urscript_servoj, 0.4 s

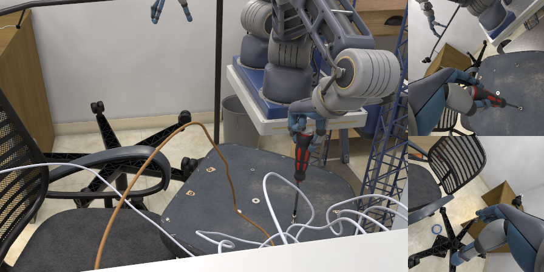R joints -19 -14 10 132 -29 32 50, 521 8 951, 0 0 -100, 100 0 0, 81, tips 13 -10 103, 18 89 104, 3 90 105, -11 90 102. L joints 61 44 -32 74 -148 -107 13, 335 579 865, 2 -4 -100, -30 95 -4, 21, tips 13 -20 104, 20 -53 105, 6 -55 105, -8 -36 47. Torso joints 359. Camera 651 1224 1289, -16 -84 -51, -98 18 1
servoj([-0.3252, -0.2427, 0.1830, 2.2995, -0.4988, 0.5613, 0.8708]) # right
rq_move(0) # right
set_thumb([0.013, -0.010, 0.103]) # right
set_index([0.018, 0.089, 0.104]) # right
set_middle([0.003, 0.090, 0.105]) # right
set_ring([-0.011, 0.090, 0.102]) # right
servoj([1.0581, 0.7651, -0.5551, 1.2998, -2.5759, -1.8589, 0.2240]) # left
rq_move(188) # left
set_thumb([0.013, -0.020, 0.104]) # left
set_index([0.020, -0.053, 0.105]) # left
set_middle([0.006, -0.055, 0.105]) # left
set_ring([-0.008, -0.036, 0.047]) # left
set_torso([0.359])

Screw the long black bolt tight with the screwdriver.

servoj([1.0581, 0.7607, -0.5577, 1.3074, -2.5620, -1.8549, 0.2383]) # left
rq_move(234) # left
set_thumb([0.012, -0.042, 0.097]) # left
set_index([0.019, -0.048, 0.104]) # left
set_middle([0.005, -0.041, 0.098]) # left
